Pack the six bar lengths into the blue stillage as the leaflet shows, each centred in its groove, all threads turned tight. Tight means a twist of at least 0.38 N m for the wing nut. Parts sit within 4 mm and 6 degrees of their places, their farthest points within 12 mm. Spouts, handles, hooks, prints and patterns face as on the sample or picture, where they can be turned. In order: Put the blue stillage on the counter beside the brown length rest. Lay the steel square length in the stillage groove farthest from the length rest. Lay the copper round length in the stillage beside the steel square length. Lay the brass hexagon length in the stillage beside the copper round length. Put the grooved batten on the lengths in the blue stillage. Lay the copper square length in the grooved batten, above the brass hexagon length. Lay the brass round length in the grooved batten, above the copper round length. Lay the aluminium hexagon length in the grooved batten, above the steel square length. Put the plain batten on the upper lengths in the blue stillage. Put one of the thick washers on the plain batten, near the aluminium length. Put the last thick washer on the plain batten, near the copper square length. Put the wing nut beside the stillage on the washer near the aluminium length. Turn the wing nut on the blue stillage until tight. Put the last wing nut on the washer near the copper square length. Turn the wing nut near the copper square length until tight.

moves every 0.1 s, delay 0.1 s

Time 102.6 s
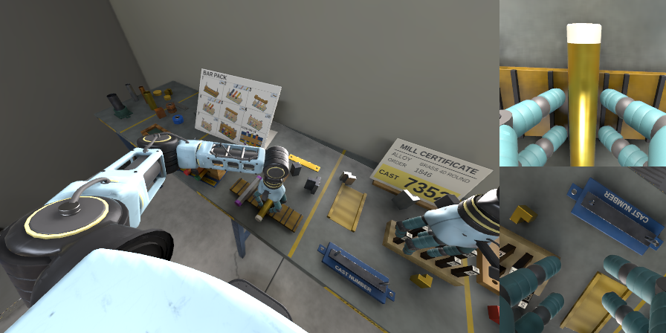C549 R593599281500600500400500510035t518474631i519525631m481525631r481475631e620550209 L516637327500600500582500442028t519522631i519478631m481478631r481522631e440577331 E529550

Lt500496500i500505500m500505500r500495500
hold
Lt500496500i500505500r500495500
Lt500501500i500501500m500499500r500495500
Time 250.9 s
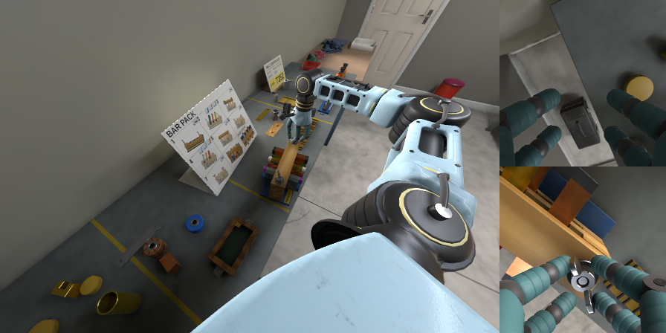C549 R547611388500600500478501598014t518484632i519514631m481516632r481486631e589551324 L344599234500600500582500558038t519527631i519474631m481473631r481527632e387550171 E465550

R501500499501519500500t501503499m500496499
R501500499500516500500
R501500499500512500500t500504499m500495498
hold
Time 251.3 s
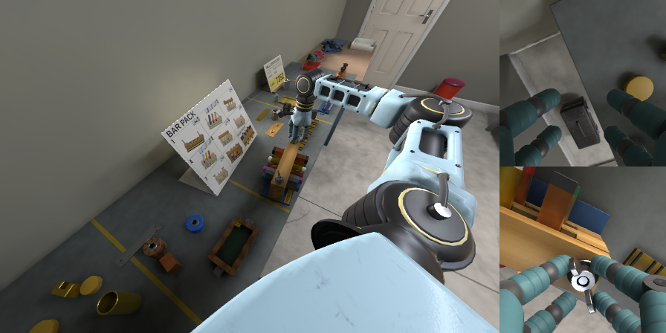C549 R547611387500600500500500600014t519484631i519514631m481516632r481486631e589551324 L344599234500600500582500558038t519527631i519474631m481473631r481527632e387550171 E465550

Rm500494498
Rt500504499
Rt500505499m500493498
hold
Rm500492498
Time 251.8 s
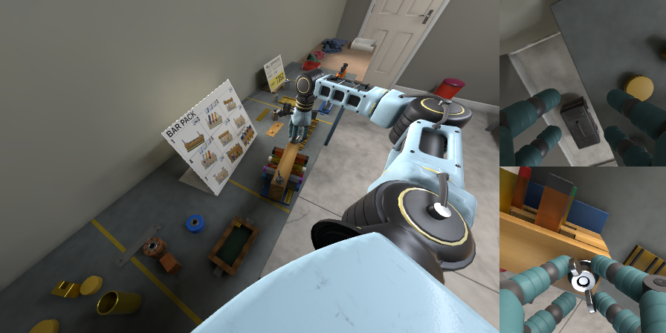C549 R547611387500600500503500600013t518485631i519514631m481516632r481486631e589551324 L344599233500600500582500558038t519527631i519474631m481473631r481527632e387550170 E465550

R501500500500503501500t501505498
R501500500500507500500m500491497
R501500500500512500500
R500500499500515500500t500505498m500491497
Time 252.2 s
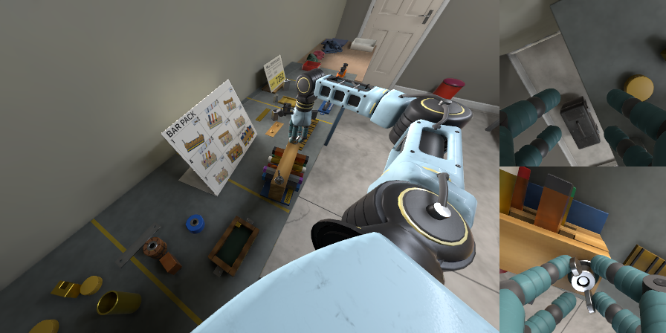C549 R547611387500600500506500600013t519485631i519514631m481516632r481486631e590551324 L344599233500600500582500558038t519527631i519474631m481473631r481527632e387550171 E465550

R500499499500516500500
R501499499500514500500t500506498m500491497
R501499499500510500500
Rm500490497
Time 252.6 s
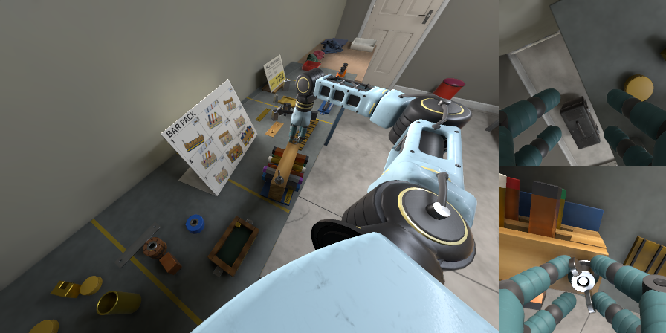C549 R547611387500600500522500598013t519485631i519514631m481516632r481486631e589551324 L344599233500600500582500558038t519527631i519474631m481473631r481527632e387550170 E465550

Rt500507498
Rm500489496
hold
Rm500488496
R501500499500503500500t501508497
R501500499500508500500m500487495
